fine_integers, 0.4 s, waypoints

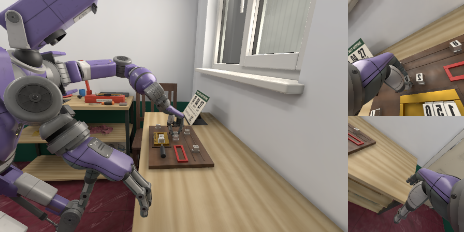R 440 -310 108, 0 0 -100, 100 0 0, 96, tips 15 -12 123, 21 106 124, 4 106 125, -13 107 122. L 595 220 46, 0 0 -100, -93 -37 0, 9, tips 15 -30 124, 15 -64 125, 7 -43 74, -10 -41 66. Camera 528 -614 372, 7 96 -28, 100 -6 4
43968,-30990,10769,-22184,-22195,32,9600,1495,-1204,12306,2111,10565,12424,396,10633,12532,-1254,10669,12162,59491,21995,4555,25946,-17662,-28,896,1497,-2992,12436,1543,-6434,12518,668,-4342,7366,-989,-4062,6568

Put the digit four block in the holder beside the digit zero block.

43967,-30986,10766,-22184,-22195,33,9600,1492,-1200,12307,2112,10562,12425,393,10631,12533,-1256,10666,12164,59411,22041,6416,25945,-17663,-29,0,1591,-3697,12263,1621,-5736,12351,675,-4349,6843,-989,-4075,6026
